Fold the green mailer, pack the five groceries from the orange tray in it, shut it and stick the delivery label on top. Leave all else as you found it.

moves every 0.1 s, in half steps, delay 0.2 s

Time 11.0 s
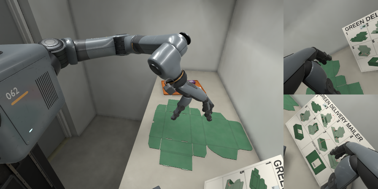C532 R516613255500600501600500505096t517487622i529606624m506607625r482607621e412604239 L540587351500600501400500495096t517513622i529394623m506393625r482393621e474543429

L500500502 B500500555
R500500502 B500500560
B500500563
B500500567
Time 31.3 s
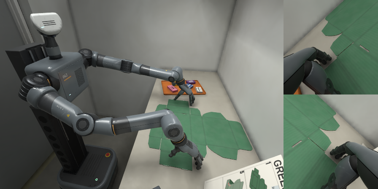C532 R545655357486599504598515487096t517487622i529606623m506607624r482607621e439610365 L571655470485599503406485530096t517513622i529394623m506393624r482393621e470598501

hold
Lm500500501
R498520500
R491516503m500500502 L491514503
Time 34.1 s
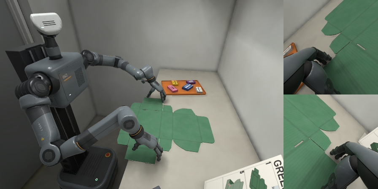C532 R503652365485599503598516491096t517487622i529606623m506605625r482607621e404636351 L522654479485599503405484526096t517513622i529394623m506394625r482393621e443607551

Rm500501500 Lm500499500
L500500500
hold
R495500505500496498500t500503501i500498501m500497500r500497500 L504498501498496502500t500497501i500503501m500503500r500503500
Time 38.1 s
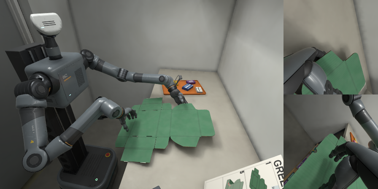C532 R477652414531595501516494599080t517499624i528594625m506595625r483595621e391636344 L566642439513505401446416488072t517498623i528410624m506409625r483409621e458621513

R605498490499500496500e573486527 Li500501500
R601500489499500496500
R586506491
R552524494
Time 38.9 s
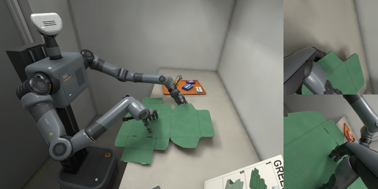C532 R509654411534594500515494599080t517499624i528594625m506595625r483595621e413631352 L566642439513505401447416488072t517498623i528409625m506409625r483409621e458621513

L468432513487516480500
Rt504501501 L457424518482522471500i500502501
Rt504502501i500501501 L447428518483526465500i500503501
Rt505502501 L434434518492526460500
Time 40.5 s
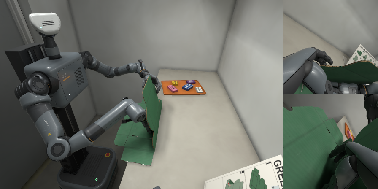C532 R508656412536593500516494599078t513499623i528595625m506592624r483595621e412632352 L511614450484524404402482512072t517498623i528409625m506409625r483407620e425629548

Rt504502501m500501500 L630538485499498506500
Rt504502501i500499500 L620556496r500499500
Rm500501500 L610570511r500497500
Rt504501501 L592570536
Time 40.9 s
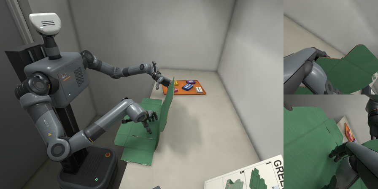C532 R508656412536593500515494599080t513499623i528595625m506593625r483595621e412632352 L535617446482523404403479513072t517498623i528409625m506409625r484413621e442626536

L574562562r500498500
L558548582
L546538586
L528524555
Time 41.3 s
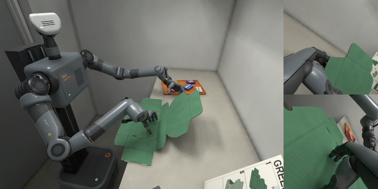C532 R508656412536593500515494599080t513499623i528595625m506594625r483595621e412632352 L554631454482522404403478513072t517498623i528409625m506409625r484410621e452623526

Rt504502500
hold
hold
Rt504502501
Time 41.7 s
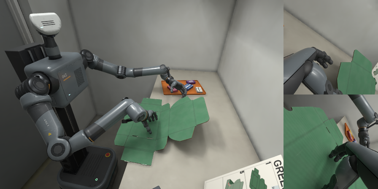C532 R508656412536593500515494599080t513498623i528594625m506594625r483595621e412632352 L559635467483522404403478512072t517498623i528409625m506409625r484410621e454620525

hold
L508508499
L510510498
Rt504501500 L513510496
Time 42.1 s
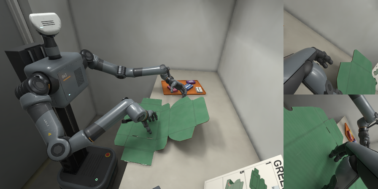C532 R508656412536593500515494599080t513498623i528595625m506594625r483595621e412632352 L559635466483523404403478512072t517498623i528409625m506409625r484410621e454620525

hold
hold
Rt504501501
hold
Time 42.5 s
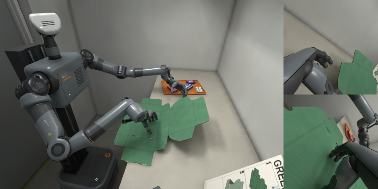C532 R508656412536593501515494599080t513498623i528595625m506594625r483595621e412632352 L560636466483523404403478512072t517498623i528409625m506409625r484410621e455620524

L495502505503500492500t500504500i500496500m500496500r500496500
L467492517511500467500t500509500i501491500m500490500r499490500
L441482527516500448500t500513499i501490500m500486500r499485500
L430478532519500440500t500511499i501492500m500488500
L429478530520500438500t500507499i501494499r499493499
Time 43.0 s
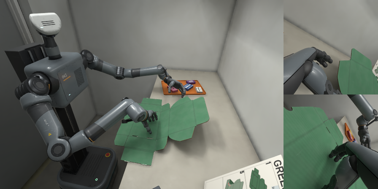C532 R508656412536593500515494599080t513498623i528595625m506594625r483595621e412632352 L555634469488531406401494511085t517504623i528402625m506402625r483403622e450623529

L429480528519500440500
L433482526519504440500
L442488520519510442500
L456494508518516448500i500499500
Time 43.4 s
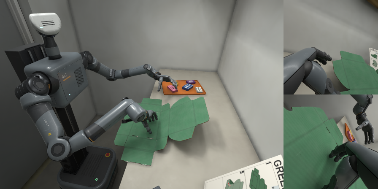C532 R508656412536593500515494599080t513498623i528594625m506594625r483595621e412632352 L538629476506546412408537513096t517513622i529395624m506393625r482393621e431633541

L475502494521526455500
L489510482525536457500
L500516472526542461500
L507520465527546466500
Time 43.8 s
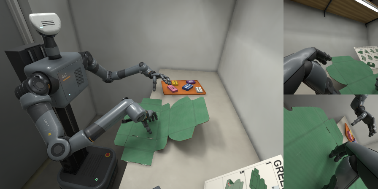C532 R508656412536593500515494599080t513498623i528594625m506594625r483595621e412632352 L529628477514556418432565533096t517513622i529394624m506393625r482393621e422637541

L510520461529546466500
L508520461529546466500
R503534494 L508520463529546466500
L510520463529544468500
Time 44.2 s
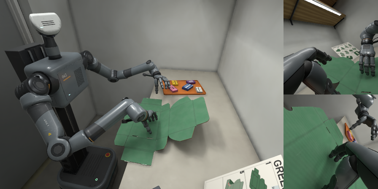C532 R508656412536593500515494599080t513498623i528594625m506594625r483595621e412632352 L529632470505570428469569565096t517513622i529395624m506393625r482393621e435633536

L510522463529542468500
L515528466525538471500
L531540472517524482500
L548554477509512491500
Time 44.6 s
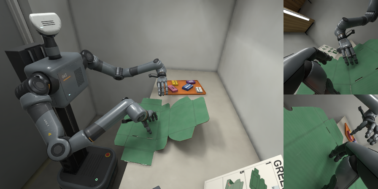C532 R508656412536593500515494599080t513498623i528595625m506594625r483595621e412632352 L529636463503582443510556582096t517513622i529395624m506393625r482393621e448625529

L560564481
L552558476
L524534461502500500500
L502512448
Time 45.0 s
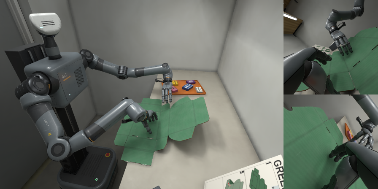C532 R508656412536593500515494599080t513498623i528595625m506594625r483595621e412632352 L538647458504585448521550584096t517513622i529395624m506393625r482393621e459618518

L496504445
L489496454
L474468470e480524527
L459448478t503487506e473526542
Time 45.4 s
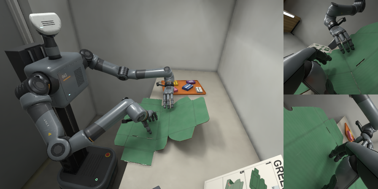C532 R508656412536593500515494599080t513498623i528594625m506594625r483595621e412632352 L539649449504586449521549585096t515521618i529395624m506393625r482393621e461617511

R501534494 L453446464t503484507
L459460449t503484506
L468478434t503488504
L479492426
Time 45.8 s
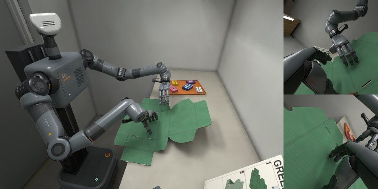C532 R508656412536593500515494599081t513497623i528594625m506594625r483595621e412632352 L529638443505586449521549585096t516514621i529395624m506393625r482393621e456622518

R503534496 L493508424t502497501
L509526429t501499501
L524544437t500501500
L527548454t499501500
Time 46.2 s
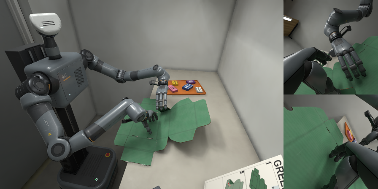C532 R508656411536593500516494599080t513498623i528595625m506594625r483595621e412632352 L525637427504586449521550584096t519507624i529395624m506393625r482393621e456624513

L518530476t499502500
L505502505t499502499
L491472533t499503499
L484458554t499504499
